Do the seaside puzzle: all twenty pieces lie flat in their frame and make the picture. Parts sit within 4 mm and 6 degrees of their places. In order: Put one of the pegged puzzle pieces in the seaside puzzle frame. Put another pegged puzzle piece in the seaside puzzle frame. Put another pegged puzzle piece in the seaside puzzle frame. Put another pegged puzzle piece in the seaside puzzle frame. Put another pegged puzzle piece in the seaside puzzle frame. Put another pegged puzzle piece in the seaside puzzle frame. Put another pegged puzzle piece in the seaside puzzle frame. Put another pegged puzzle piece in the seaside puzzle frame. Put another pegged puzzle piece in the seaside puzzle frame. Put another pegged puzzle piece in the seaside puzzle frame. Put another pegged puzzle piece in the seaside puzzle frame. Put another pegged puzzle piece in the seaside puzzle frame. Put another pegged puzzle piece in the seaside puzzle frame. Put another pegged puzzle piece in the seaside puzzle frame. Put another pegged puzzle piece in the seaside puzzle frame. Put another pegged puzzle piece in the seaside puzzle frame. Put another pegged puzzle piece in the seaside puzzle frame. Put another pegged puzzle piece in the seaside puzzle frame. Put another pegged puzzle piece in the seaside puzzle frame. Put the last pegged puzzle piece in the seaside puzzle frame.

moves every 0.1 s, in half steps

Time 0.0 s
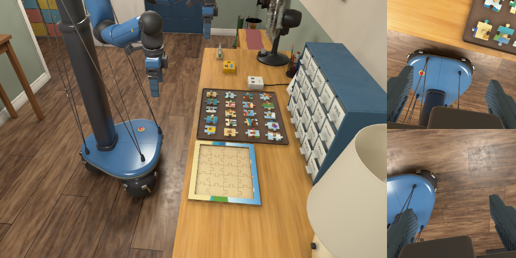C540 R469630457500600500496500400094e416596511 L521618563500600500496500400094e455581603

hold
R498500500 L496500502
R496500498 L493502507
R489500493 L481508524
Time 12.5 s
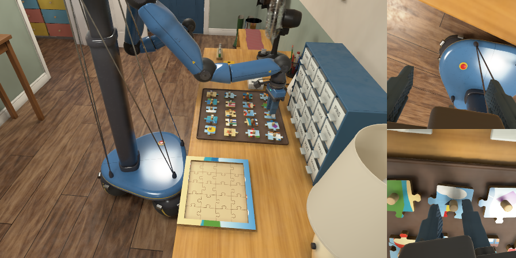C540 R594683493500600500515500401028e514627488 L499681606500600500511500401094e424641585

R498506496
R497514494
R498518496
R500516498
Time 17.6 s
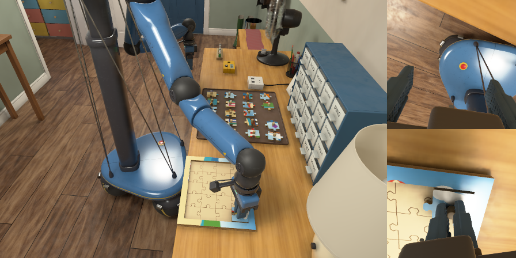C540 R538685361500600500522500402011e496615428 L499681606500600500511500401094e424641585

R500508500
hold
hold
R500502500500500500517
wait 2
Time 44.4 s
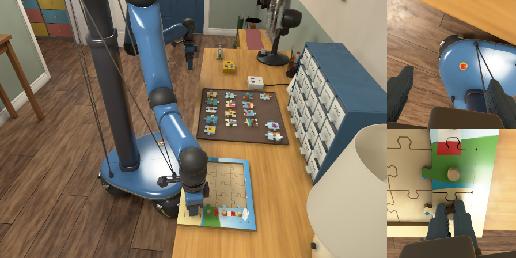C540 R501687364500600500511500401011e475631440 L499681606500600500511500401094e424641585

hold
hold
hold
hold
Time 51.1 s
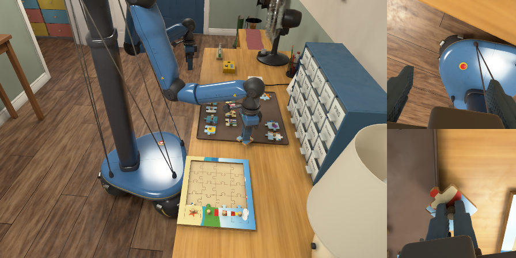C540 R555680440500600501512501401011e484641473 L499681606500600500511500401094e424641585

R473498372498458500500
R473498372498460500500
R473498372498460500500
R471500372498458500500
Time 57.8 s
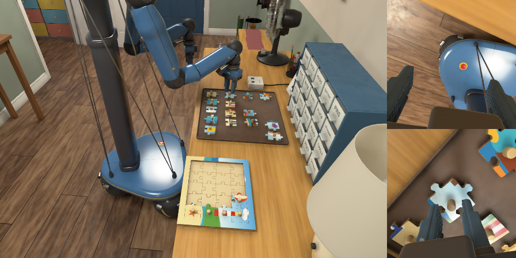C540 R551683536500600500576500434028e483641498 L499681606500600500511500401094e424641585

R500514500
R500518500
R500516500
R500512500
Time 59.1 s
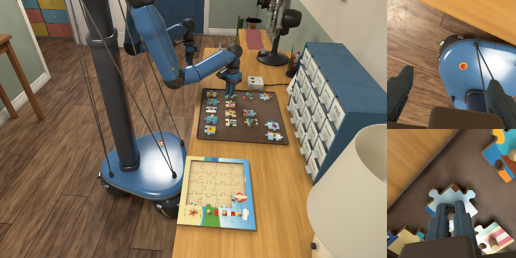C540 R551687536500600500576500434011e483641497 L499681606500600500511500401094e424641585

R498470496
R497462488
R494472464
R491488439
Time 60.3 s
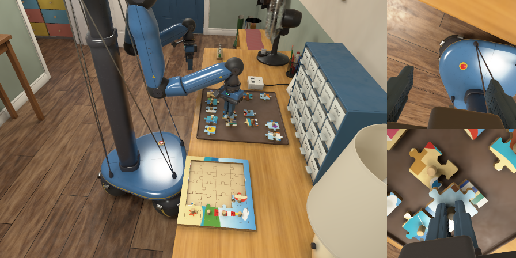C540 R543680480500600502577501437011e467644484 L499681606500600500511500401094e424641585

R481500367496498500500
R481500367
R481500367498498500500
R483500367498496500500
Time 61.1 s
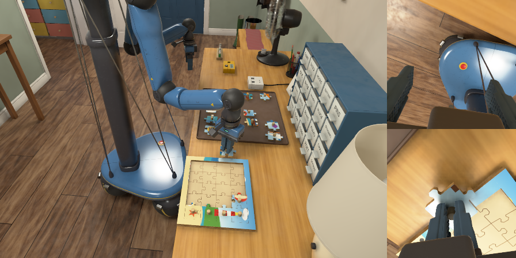C540 R534680422500600501580501439011e475642471 L499681606500600500511500401094e424641585

R481498367498498500500
R483498365
R483498367498496500500
R484498373
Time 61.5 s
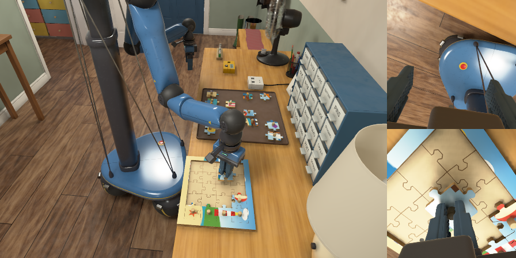C540 R530680393500600501581501441011e482637455 L499681606500600500511500401094e424641585

R486498395
R489498419
R492498449
R497498476498498498500
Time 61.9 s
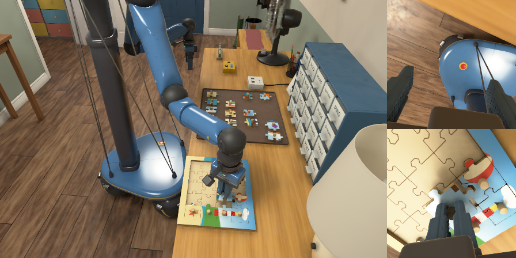C540 R527680376500600501581501441011e486630442 L499681606500600500511500401094e424641585

R501498492
R502498498498500500500
hold
hold
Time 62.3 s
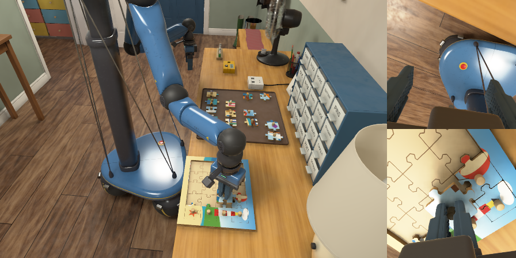C540 R527680374500600500581500442011e486630442 L499681606500600500511500401094e424641585

R500508500
R500516500
R500520502
R500520502
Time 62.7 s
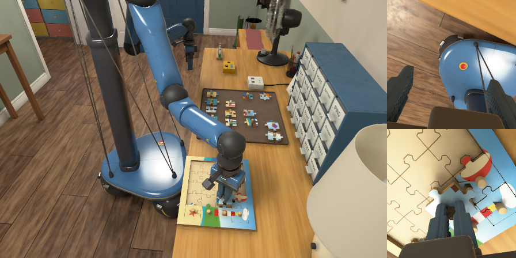C540 R527683374500600500581500442011e486630442 L499681606500600500511500401094e424641585

R500518500
R500516500
R500512500
R500508500
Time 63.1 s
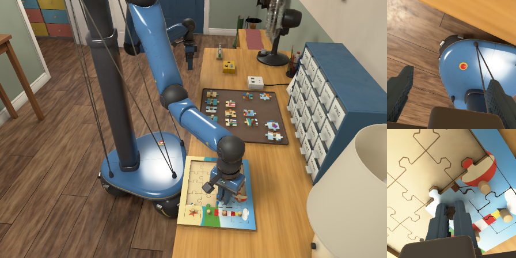C540 R527686374500600500581500442011e485630442 L499681606500600500511500401094e424641585

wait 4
R500500500500500500517
hold
hold
hold
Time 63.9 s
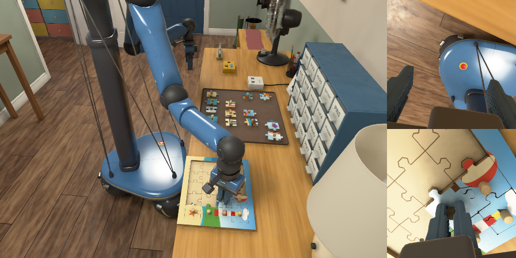C540 R527687374500600500581500442011e485630442 L499681606500600500511500401094e424641585

hold
hold
R500496500
R500488500
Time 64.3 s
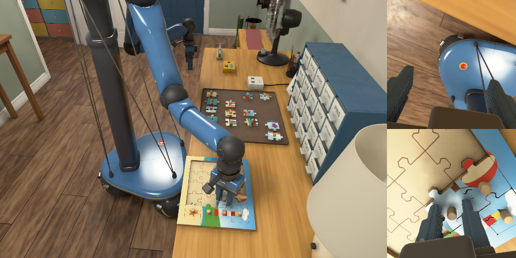C540 R527687374500600500581500442028e485630442 L499681606500600500511500401094e424641585

R499478506
R500472514500498500500
R500478534500496500500
R501488562500494500500
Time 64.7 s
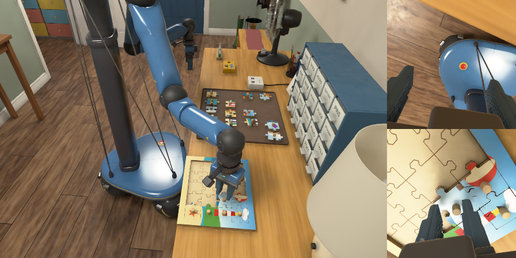C540 R527682378500600500582500443028e485632445 L499681606500600500511500401094e424641585

R500496591502492500500
R500500611502488500500
R500500623500488500500
R500500629500488500500
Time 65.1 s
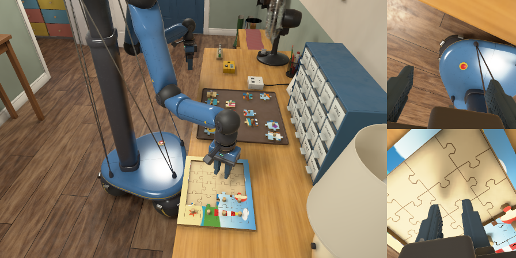C540 R527681398500600500586500449028e478640462 L499681606500600500511500401094e424641585

R500502629502488502500
R500502627502486502500
R500500627502486500500
R502500629502488500500
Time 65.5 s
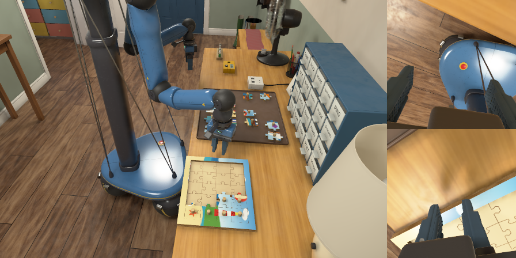C540 R527681429500600499591500459028e468644478 L499681606500600500511500401094e424641585

R500502629502488500500
R500502629502486500500
R500500629502488500500
R502500629502488500500
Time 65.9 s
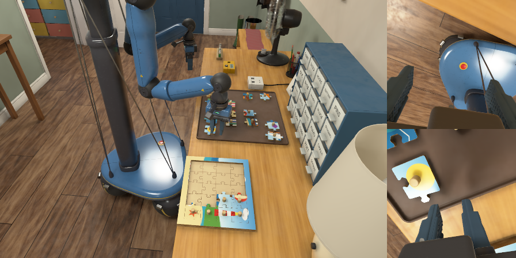C540 R527681457500600499595500467028e456645486 L499681606500600500511500401094e424641585

R502502627502486500500
R500502629502486500500
R500500629502488500500
R500500629502488500500
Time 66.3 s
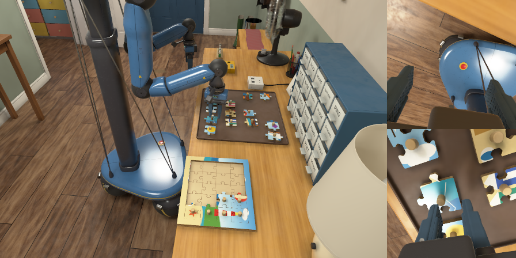C540 R527681485500600499597500477028e451644484 L499681606500600500511500401094e424641585

R502500629502488500500
R502502627504488500500
R503502612504488500500
R502504592502490500500
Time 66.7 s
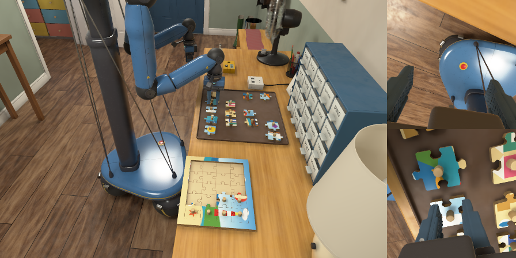C540 R528681512500600499599499486028e456645483 L499681606500600500511500401094e424641585

R501506566502494502500
R502506536
R502504516
hold
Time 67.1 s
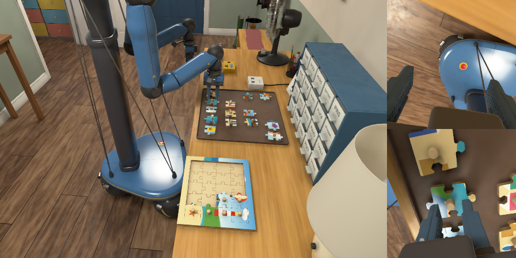C540 R528683521500600500599500489028e460645485 L499681606500600500511500401094e424641585

hold
hold
R500506500
R500514500
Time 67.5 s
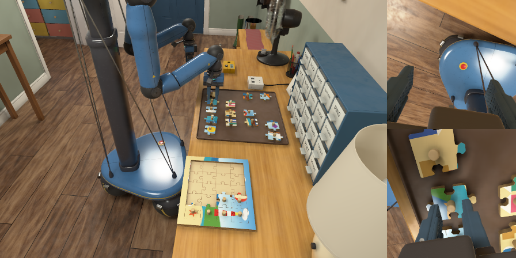C540 R528684521500600500599500489028e460645485 L499681606500600500511500401094e424641585

R500518500
R498516500
R500512500
R500508500500498500472
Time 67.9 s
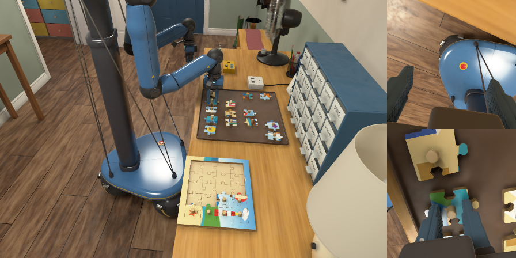C540 R528687521500600500599500489028e459645484 L499681606500600500511500401094e424641585

R500504500
hold
hold
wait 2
R500498500
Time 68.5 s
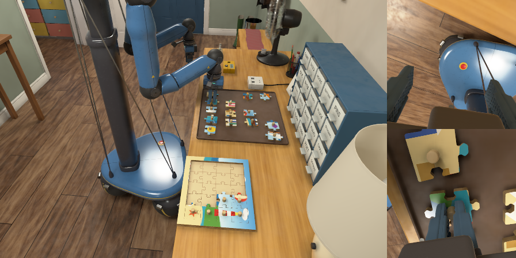C540 R528687521500600500599500490011e459645484 L499681606500600500511500401094e424641585

R500492500
R500482500
R500470496500504500500
R499462488500508500500
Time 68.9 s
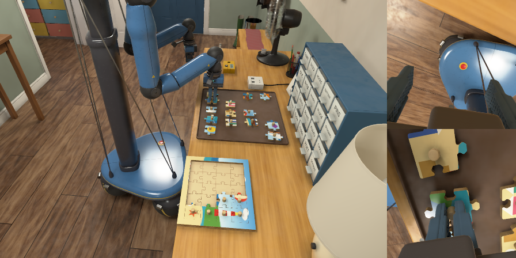C540 R528683521500600500599500488011e460645484 L499681606500600500511500401094e424641585

R496472466500520500500
R495488440500536500500
R492498410500554500500
R489500386498568500500
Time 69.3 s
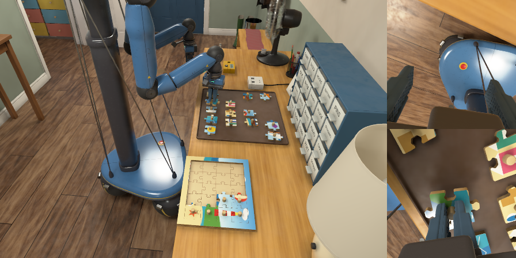C540 R527680508500600501593501463011e455645483 L499681606500600500511500401094e424641585

R488500375498578500500
R489500370498580500500
R489500368496580500500
R487500369496580500500
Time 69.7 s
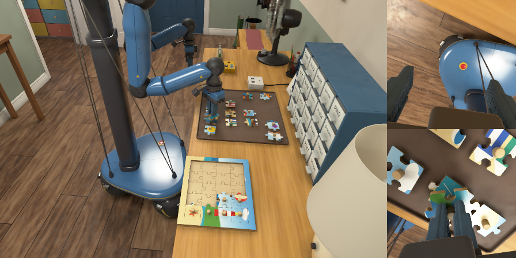C540 R524680480500600501556501417011e448644485 L499681606500600500511500401094e424641585

R489500368498580500500
R489500368498580500500
R489500368496580500500
R489500368496580502500
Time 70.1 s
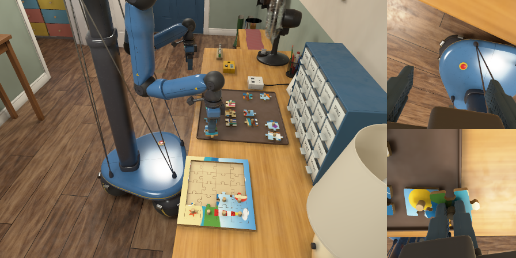C540 R521680452501600501498501400011e454645488 L499681606500600500511500401094e424641585

R489500368498580502500
R489500366498580500500
R489500366498580500500
R489500368498580500500
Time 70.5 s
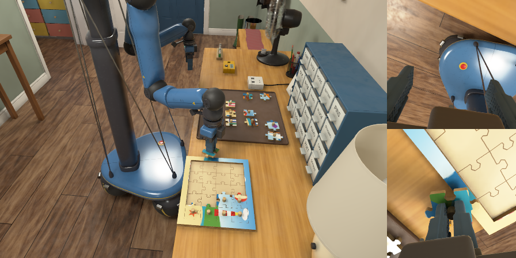C540 R519680423500600501441501419011e466644478 L499681606500600500511500401094e424641585

R489498368498580502500
R489498366498580502500
R489498368498580500500
R490498376498576500500
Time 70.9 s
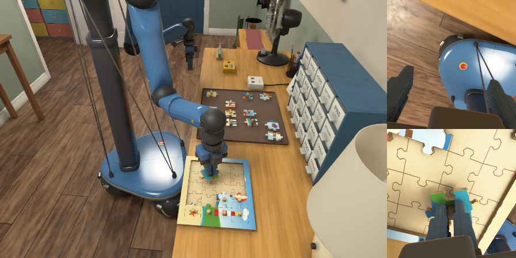C540 R516680394500600501405500468011e475640460 L499681606500600500511500401094e424641585

R492498396498564500500
R495498418498548500500
R496498450498530500500
R499498476498516500500
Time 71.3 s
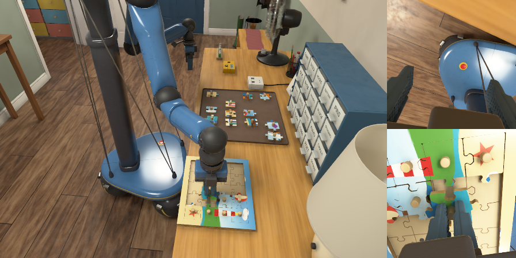C540 R515680376500600501400500505011e479634446 L499681606500600500511500401094e424641585

hold
hold
hold
hold
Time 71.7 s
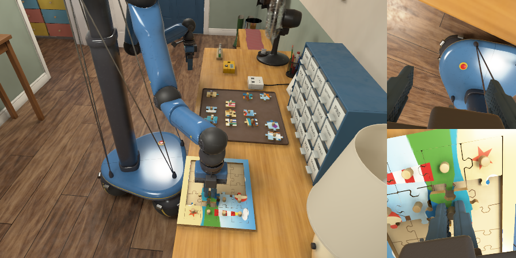C540 R515680376500600500400500508011e479634446 L499681606500600500511500401094e424641585

R500508500
R500514500
R500518500
R500520500
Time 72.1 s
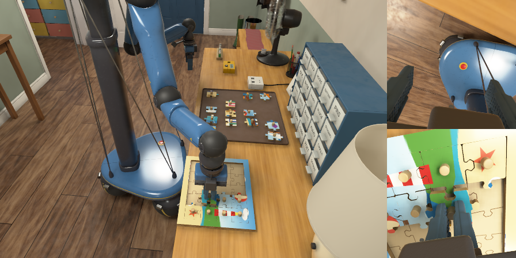C540 R515683375500600500400500507011e479634446 L499681606500600500511500401094e424641585

R500520500
R500516500
R500512500
R500508500
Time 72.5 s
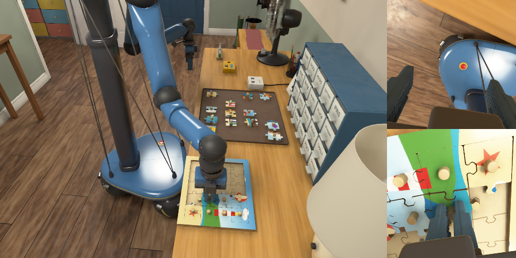C540 R515687375500600500400500507011e479634446 L499681606500600500511500401094e424641585

hold
hold
R500500500500500500517
hold
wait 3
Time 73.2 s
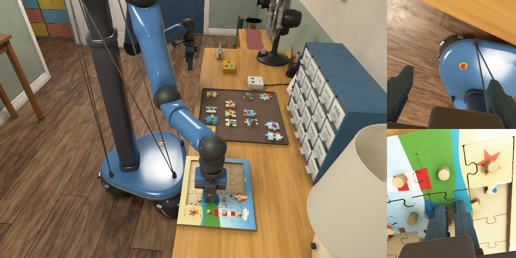C540 R515687375500600500400500507020e479634446 L499681606500600500511500401094e424641585

hold
hold
R498492500
R500482502
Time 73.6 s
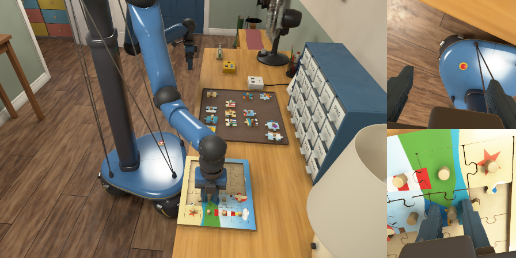C540 R515686375500600500400500507028e479634447 L499681606500600500511500401094e424641585

R503474510500498500500
R507474523
R512482551500494500500
R521494578500488500500
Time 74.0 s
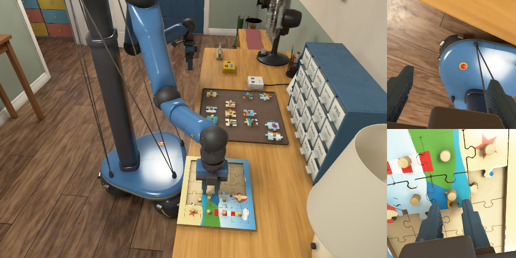C540 R516681381500600500400500505028e478636451 L499681606500600500511500401094e424641585

R530500603500486500500
R534500619502484500500
R534500627502482500500
R535500629500482500500
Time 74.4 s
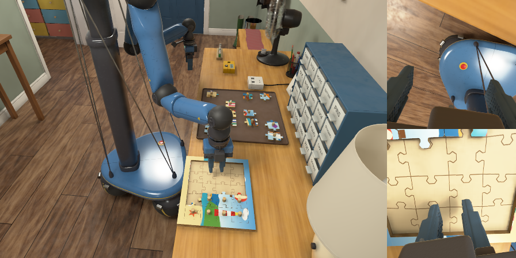C540 R523681406500600500400500493028e474642467 L499681606500600500511500401094e424641585

R535500629500482500500
R535500629502482500500
R537502631502482500500
R537502631502482500500
